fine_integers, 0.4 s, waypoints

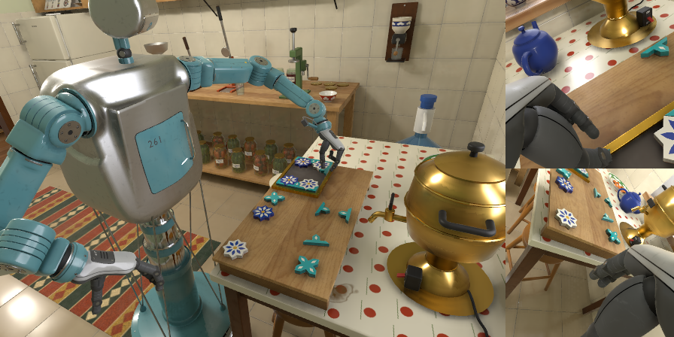R 307 -369 196, 0 0 -100, 57 82 0, 96, tips 15 -12 123, 21 106 124, 4 106 125. L 515 398 123, -13 -34 -93, -99 11 10, 8, tips 16 -31 124, 16 -62 125, 7 -45 63. Base. Camera 750 -607 694, -42 77 -48, 89 45 -8
30712,-36863,19579,9410,29953,-34,9600,1509,-1206,12307,2121,10566,12424,406,10634,12532,51529,39825,12283,18876,-20690,2340,773,1593,-3097,12436,1576,-6244,12544,689,-4496,6345,0,0,0

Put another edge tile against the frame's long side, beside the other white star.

30746,-36914,19555,9411,29955,-34,9600,1500,-1198,12309,2123,10560,12426,403,10630,12534,56971,31464,13402,20582,-21193,1413,922,1495,-2958,12436,1476,-6398,12545,643,-4367,7078,15,-7,-2
